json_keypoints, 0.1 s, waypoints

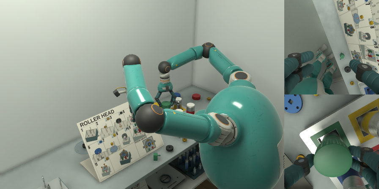R 440 -202 138, -3 0 -100, -72 -69 2, 49, tips 0 -33 145, 12 33 146, -12 34 146. L 375 266 341, 0 1 -100, 72 -69 0, 56, tips 0 37 145, 12 -36 146, -12 -36 146. Base. Camera -179 1151 979, 44 -77 -46, -88 -48 -4
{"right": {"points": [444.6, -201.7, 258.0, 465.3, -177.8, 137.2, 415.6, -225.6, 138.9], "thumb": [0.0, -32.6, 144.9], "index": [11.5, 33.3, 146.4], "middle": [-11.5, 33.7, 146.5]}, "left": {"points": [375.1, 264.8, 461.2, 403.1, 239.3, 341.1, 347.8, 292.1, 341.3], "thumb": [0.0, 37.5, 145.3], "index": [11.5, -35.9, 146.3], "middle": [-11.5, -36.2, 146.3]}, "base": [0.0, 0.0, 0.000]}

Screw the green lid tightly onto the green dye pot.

{"right": {"points": [445.7, -203.1, 255.1, 465.8, -189.1, 134.5, 417.7, -214.6, 135.8], "thumb": [0.0, -13.9, 140.1], "index": [11.5, 17.9, 143.5], "middle": [-11.5, 17.2, 143.4]}, "left": {"points": [376.6, 264.1, 461.1, 404.7, 238.6, 341.0, 349.3, 291.5, 341.2], "thumb": [0.0, 37.7, 145.3], "index": [11.5, -36.3, 146.3], "middle": [-11.5, -36.0, 146.3]}, "base": [0.1, 0.1, 0.000]}
